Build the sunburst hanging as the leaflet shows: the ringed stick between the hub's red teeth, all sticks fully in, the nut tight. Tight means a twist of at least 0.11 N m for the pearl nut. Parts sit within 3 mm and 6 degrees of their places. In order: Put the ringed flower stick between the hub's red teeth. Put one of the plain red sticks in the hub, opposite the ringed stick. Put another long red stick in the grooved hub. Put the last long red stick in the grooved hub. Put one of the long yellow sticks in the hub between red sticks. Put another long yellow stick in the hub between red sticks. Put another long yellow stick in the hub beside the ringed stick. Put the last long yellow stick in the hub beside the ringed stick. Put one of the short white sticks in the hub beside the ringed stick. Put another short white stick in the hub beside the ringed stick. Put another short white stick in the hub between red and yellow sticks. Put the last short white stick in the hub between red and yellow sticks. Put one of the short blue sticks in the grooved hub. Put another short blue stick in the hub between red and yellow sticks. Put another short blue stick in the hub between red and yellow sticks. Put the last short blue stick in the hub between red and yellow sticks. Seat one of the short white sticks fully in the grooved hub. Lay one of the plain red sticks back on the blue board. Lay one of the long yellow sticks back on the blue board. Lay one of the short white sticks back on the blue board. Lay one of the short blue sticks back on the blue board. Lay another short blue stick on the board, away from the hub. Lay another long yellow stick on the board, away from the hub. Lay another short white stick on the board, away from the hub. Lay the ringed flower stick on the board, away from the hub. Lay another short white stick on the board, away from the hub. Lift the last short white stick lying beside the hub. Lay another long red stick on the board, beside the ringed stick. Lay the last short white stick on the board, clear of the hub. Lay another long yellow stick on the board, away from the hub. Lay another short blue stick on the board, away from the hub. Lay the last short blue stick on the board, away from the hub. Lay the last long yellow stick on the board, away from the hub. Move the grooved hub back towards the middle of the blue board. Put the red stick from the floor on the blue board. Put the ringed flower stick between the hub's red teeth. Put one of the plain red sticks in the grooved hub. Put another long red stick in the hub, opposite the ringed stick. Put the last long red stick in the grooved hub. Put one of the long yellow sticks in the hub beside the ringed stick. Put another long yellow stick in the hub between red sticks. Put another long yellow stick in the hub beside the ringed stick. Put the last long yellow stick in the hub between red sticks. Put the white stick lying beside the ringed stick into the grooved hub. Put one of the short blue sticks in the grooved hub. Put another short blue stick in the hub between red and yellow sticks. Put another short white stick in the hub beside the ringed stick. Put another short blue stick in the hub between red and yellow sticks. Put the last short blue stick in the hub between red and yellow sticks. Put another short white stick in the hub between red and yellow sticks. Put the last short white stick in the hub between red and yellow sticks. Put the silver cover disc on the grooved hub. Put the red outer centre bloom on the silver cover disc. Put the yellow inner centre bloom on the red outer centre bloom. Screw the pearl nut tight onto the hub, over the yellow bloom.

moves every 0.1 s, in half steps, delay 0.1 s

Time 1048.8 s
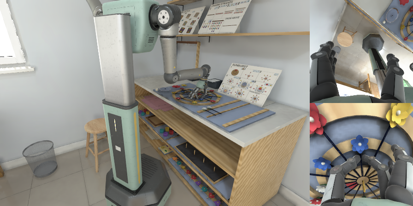C522 R592618562489599498401489488002t500488645i523578645m500508647r477579645e526562510 L445498640500600500585500447126t500576645i523426647m500426647r477426647e377424610

Rt500499500m500501500
Rt500498500i500502499m500501500r500502499
Rt500494500i500503499m500506500r500503499
Rt500493500i500514493m500508499r500513493
Ri500517491r500514492
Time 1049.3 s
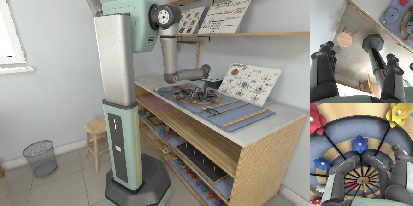C522 R592618562489599498401489488011t500484645i523582643m500513647r477583643e526562510 L445498640500600500585500447126t500576645i523426647m500426647r477426647e377424610

Rt500498500i500516490m500504500r500512492
Ri500511492r500508494
Ri500507494
R499494498i500505495r500506495
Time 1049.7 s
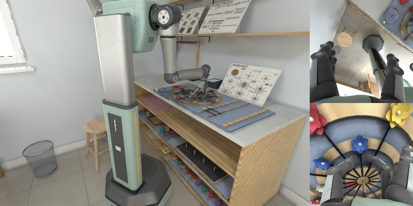C522 R592618562489599498401489488018t500481645i523599633m500517647r477593637e526562510 L445498640500600500585500447126t500576645i523426647m500426647r477426647e377424610

R499486498i500504497r500505496
R501474497500502500500r500505496
R502464495500506500500r500505496
R503464487500514500500
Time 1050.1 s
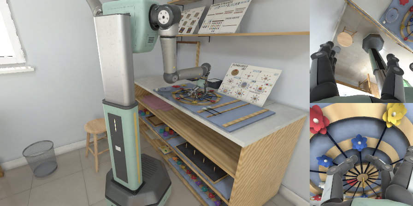C522 R592613562489599498401489490018t500481645i523603629m500517647r477596635e525562511 L445498640500600500585500447126t500576645i523426647m500426647r477426647e377424610

R503474479500528500500
R505486466500544500500r500504497
R508492453500560500500r500504496
R508496445499576498500r500504496
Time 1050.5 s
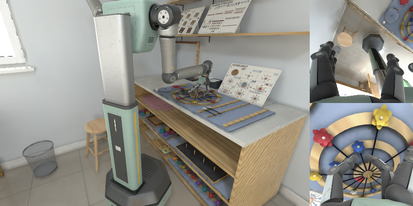C522 R593610555489599502403489521018t500481645i523603629m500517647r477600632e522562509 L445498640500600500585500447126t500576645i523426647m500426647r477426647e377424610

R509498437499586498500
R512498434500592500500
R513498431500594500500
R513500431499594498500
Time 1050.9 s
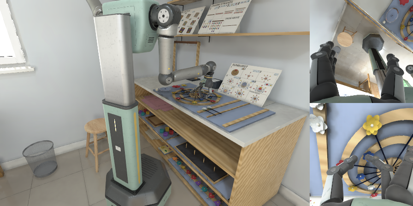C522 R596609540494599509446489584018t500481645i523603629m500517647r477602629e516563503 L445498640500600500585500447126t500576645i523426647m500426647r477426647e377424610

R512500434499592498500
R509498433499592498500
R511498432498592501500
R511498432500594500500
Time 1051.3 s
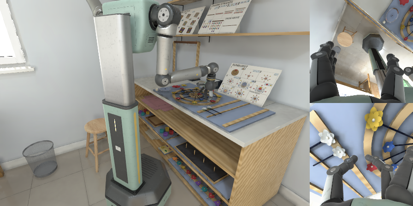C522 R598609527500599511505489599018t500481645i523603629m500517647r477602629e511563497 L445498640500600500585500447126t500576645i523426647m500426647r477426647e377424610

R512498434499594498500
R510502435497590499500e496500455
R511508441499582498500e500500460
R508510449499570498500e500500473
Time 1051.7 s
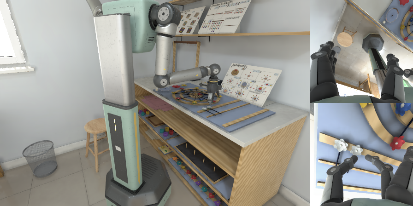C522 R601610514508599508566489574018t500481645i523603629m500517647r477602629e510563489 L445498640500600500585500447126t500576645i523426647m500426647r477426647e377424610

R506510459500554500500e499500480
R504512473500536500500e501500488
R501516484500522500500
R500514491500510500500
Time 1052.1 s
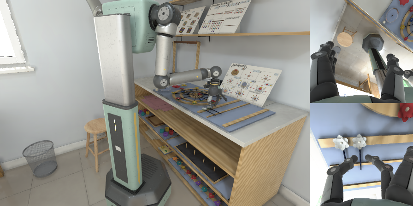C522 R602613508510599506586489550018t500481645i523603629m500517647r477602629e509563488 L445498640500600500585500447126t500576645i523426647m500426647r477426647e377424610

hold
R499500498499500498500
hold
R501498497500500500500
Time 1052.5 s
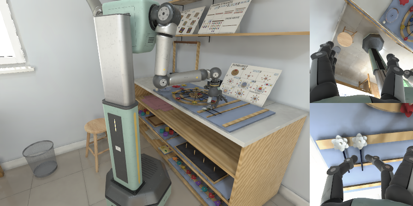C522 R602614507511599505586488549018t500481645i523603629m500517647r477602629e509563487 L445498640500600500585500447126t500576645i523426647m500426647r477426647e377424610

R501508497t500503500m500496500
R501522497t500505500m500494500
R501530497
R501528497t500505500m500494500
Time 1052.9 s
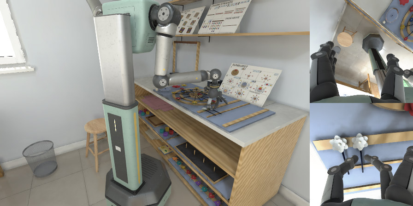C522 R602619507510599505587489549009t500485645i523603629m500512647r477602629e509563490 L445498640500600500585500447126t500576645i523426647m500426647r477426647e377424610

R499520498t500505500m500494500
Rt500505500m500494499
Rm500494500
Rt500500499m500495498r500500501
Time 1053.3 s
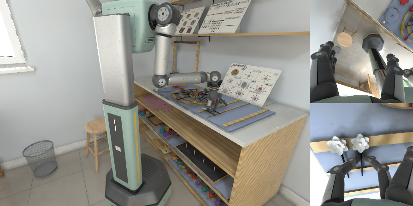C522 R602619507510599505586489549002t500489645i523603629m500509648r477602629e508563491 L445498640500600500585500447126t500576645i523426647m500426647r477426647e377424610

Rt500503498i500496503m500490495r500497503
Rt500504498i500494505m500489494r500494505
Rt500505498i500494505r500492507
Ri500494505m500491496r500492506
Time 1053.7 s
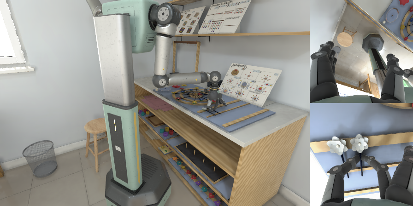C522 R602620507510599505587489549000t500488644i523598633m500506646r477596635e509563491 L445498640500600500585500447126t500576645i523426647m500426647r477426647e378424610

Ri500494505r500495504
Rt500505499i500493505r500496503
Ri500493504r500496503
R502500499i500494504r500498501
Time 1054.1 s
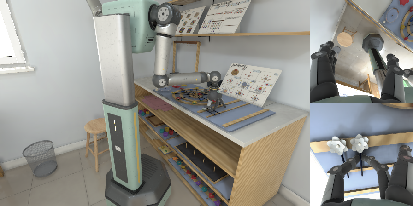C522 R602619507510599505586489549000t500488644i523589640m500506646r477590640e508563491 L445498640500600500585500447126t500576645i523426647m500426647r477426647e378424610

R502492499i500494504
R502480499500498500500i500493504
R500468500t500506498i500496502r500502499
R495462507500492500500
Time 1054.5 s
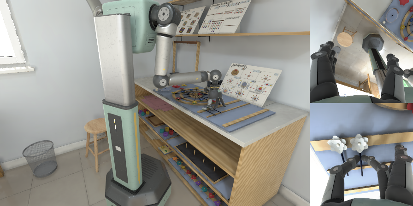C522 R602615507510599505586489550000t500488644i523583643m500507646r477586642e509563488 L445498640500600500585500447126t500576645i523426647m500426647r477426647e377424610

R489462519500480500500i500498501m500492496
R481470538500462500500
R473482558501444502500
R467492572501430502500
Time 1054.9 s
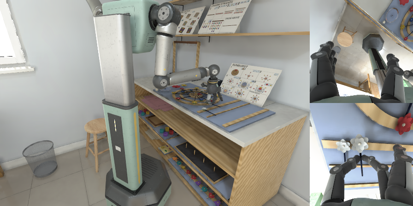C522 R598609516508599507569489571000t500489644i523581644m500507647r477588641e508563486 L445498640500600500585500447126t500576645i523426647m500426647r477426647e377424610

R462496581503418501500
R459498588503414501500
R459500588501414502500
R457502589501412502500
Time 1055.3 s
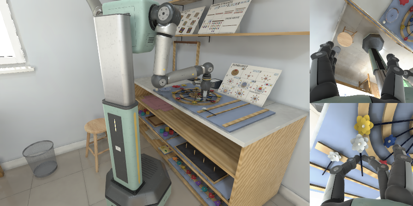C522 R589609535502599510513490599000t500489644i523581644m500507647r477588640e507563490 L445498640500600500585500447126t500576645i523426647m500426647r477426647e377424610

R459500588501414502500
R459502588501416502500
R460508585501416502500
R462512577504424503500
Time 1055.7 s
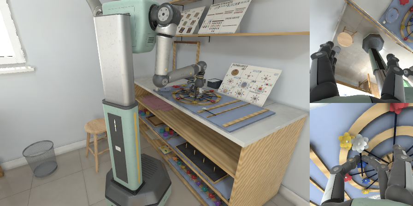C522 R580610554495600508450490586000t500489644i523581644m500507647r477588640e510563496 L445498640500600500585500447126t500576645i523426647m500426647r477426647e377424610

R469516563502438504500
R478514545501456502500
R488510526502474499500
R494506510502488499500
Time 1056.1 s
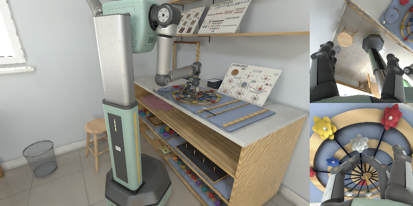C522 R575613565492599506423490563000t500489644i523581644m500507647r477588640e512563501 L445498640500600500585500447126t500576645i523426647m500426647r477426647e377424610

R498502501
R501500497501500502500
hold
hold
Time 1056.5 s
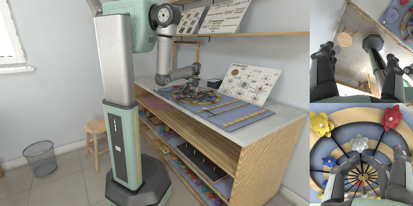C522 R575614565491599506422489562000t500489644i523581644m500507647r477588640e512563502 L445498640500600500585500447126t500576645i523426647m500426647r477426647e377424610

R501508502
R501516506
R500518504500498500500
R500514500
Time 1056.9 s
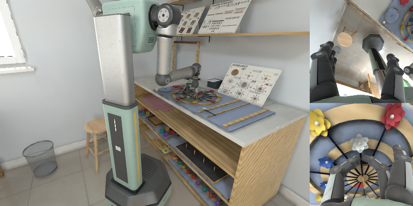C522 R574617567491599506422489561000t500489644i523581644m500507647r477588640e513563502 L445498640500600500585500447126t500576645i523426647m500426647r477426647e377424610

R501510497
R501506497
R504504498
R505500502
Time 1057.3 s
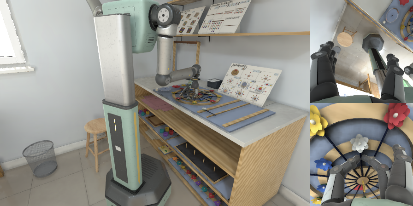C522 R575618567491599506422489561000t500489644i523581644m500507647r477588640e513563502 L445498640500600500585500447126t500576645i523426647m500426647r477426647e377424610

R504498503
hold
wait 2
Rt500503499m500496499
Rt500501500m500499500
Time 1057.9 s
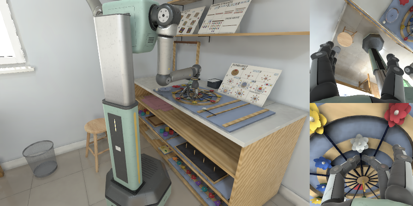C522 R575618567491599506422489561000t500489644i523581644m500507647r477588640e514563502 L445498640500600500585500447126t500576645i523426647m500426647r477426647e377424610

R501500497t500499500m500501500
hold
Rt500498500m500501499
hold
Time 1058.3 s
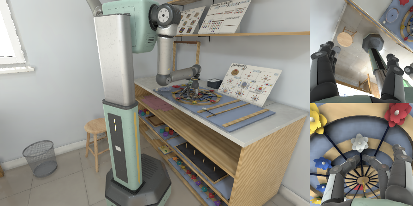C522 R575618567491599506422489561003t500488645i523581644m500509647r477588640e514563502 L445498640500600500585500447126t500576645i523426647m500426647r477426647e377424610

Rt500494500i500501499m500505500
Rt500493500i500511493m500507500r500507495
Rt500495500i500514492r500509493
Rt500498500i500515490r500507495
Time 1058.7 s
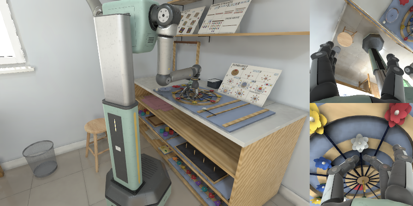C522 R575618567491599506422489561013t500483645i523586641m500514647r477591639e514563502 L445498640500600500585500447126t500576645i523426647m500426647r477426647e377424610

Ri500512491r500504497
Ri500509493m500501500r500504497
R499494498r500504496
R499486498i500503497r500504496
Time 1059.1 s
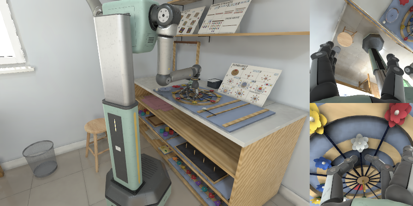C522 R575618567491599506422489561017t500482645i523602630m500516647r477597634e514563502 L445498640500600500585500447126t500576645i523426647m500426647r477426647e377424610

R500476496500502500500i500501499r500504497
R503464492502506499500r500508493
R505464479500516500500
R510474462500530500500r500504496e494500479
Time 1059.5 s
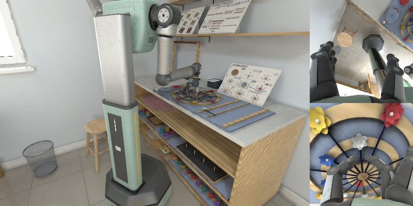C522 R576612566492599507424489564017t500482645i523603629m500516647r477599632e512563502 L445498640500600500585500447126t500576645i523426647m500426647r477426647e377424610

R513486442500548500500r500502498e485500465
R517492422499564498500r500502498e476500461
R521494409499576498500r500503498e470498459
R523496403500582500500r500504496e471496461
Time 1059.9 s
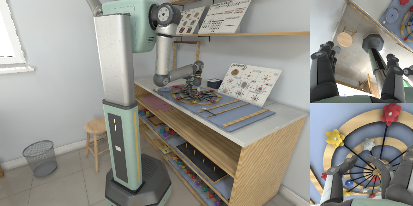C522 R579609552495599509455490589017t500482645i523603629m500516647r477600631e507563494 L445498640500600500585500447126t500576645i523426647m500426647r477426647e377424610

R523498403500582500500r500502498
R523500403499582498500
R523500403499582498500e484496463
R522500402497582499500e490496462
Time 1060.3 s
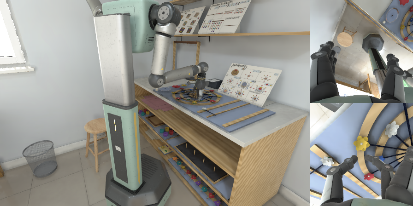C522 R585609529503599511525489596017t500482645i523603629m500516647r477603629e501562487 L445498640500600500585500447126t500576645i523426647m500426647r477426647e377424610

R522502402497582499500e493496472
R522506406499580498500e494496483
R521510416499570498500
R517512431499556498500e505500488
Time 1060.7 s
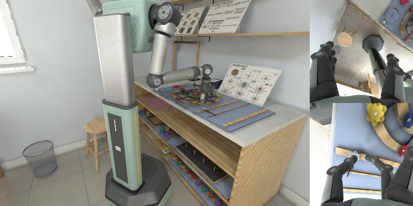C522 R589610511508599508570489570017t500482645i523603629m500516647r477603629e499561484 L445498640500600500585500447126t500576645i523426647m500426647r477426647e377424610

R512512452497540499500
R507516470498524501500
R503514483500512500500
hold
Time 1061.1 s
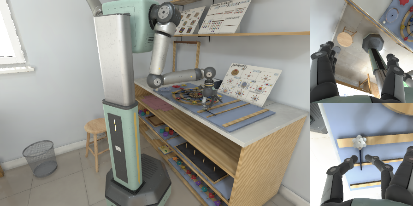C522 R591614502510599505587489548017t500482645i523603629m500516647r477603629e500561485 L445498640500600500585500447126t500576645i523426647m500426647r477426647e377424610

hold
hold
hold
R501500497
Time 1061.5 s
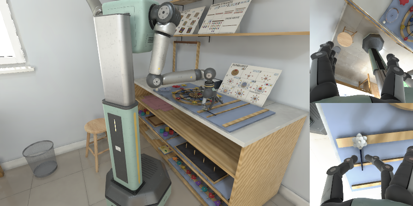C522 R591614502510599505587489548017t500482645i523603629m500516647r477603629e499561485 L445498640500600500585500447126t500576645i523426647m500426647r477426647e377424610

Re514502484
hold
Re520502477
Rm500499500
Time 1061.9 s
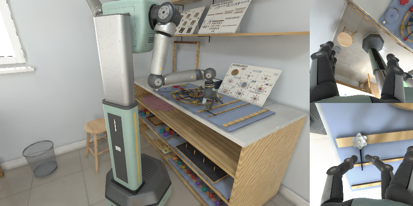C522 R592614502510599505587488548017t500482645i523603629m500516647r477603629e502562482 L445498640500600500585500447126t500576645i523426647m500426647r477426647e377424610

R501510497t500504500m500495500e513502500
R501524497
R501528497t500504500m500495500
R500524500t500504500m500495500
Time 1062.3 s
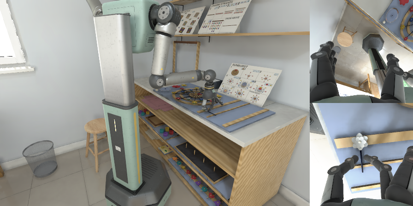C522 R592618501510599505587489548010t500485645i523603629m500512647r477603629e503562486 L445498640500600500585500447126t500576645i523426647m500426647r477426647e377424610

R499514498t500504500m500495500
R498506496t500504500m500495500
Rt500504501m500495500
Rt500499500m500498499
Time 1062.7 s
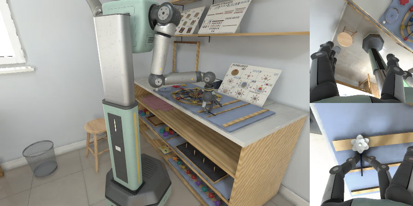C522 R591619502510599505587488548002t500488645i523603629m500508647r477603629e502562489 L445498640500600500585500447126t500576645i523426647m500426647r477426647e377424610

Rt500502499i500498502m500493497r500498502
Rt500505497i500494505m500489494r500494505
Rm500490495
Rt500506498i500494505r500494505
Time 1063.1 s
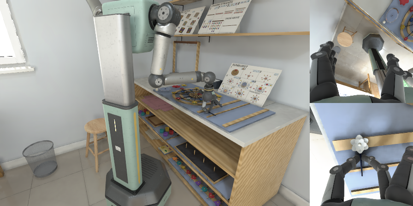C522 R592620502510599505587489548000t500488644i523598633m500507646r477598633e502562489 L445498640500600500585500447126t500576645i523426647m500426647r477426647e377424610

Ri500494505r500494505
Ri500494505r500494505
Ri500493505r500493505
R501494497
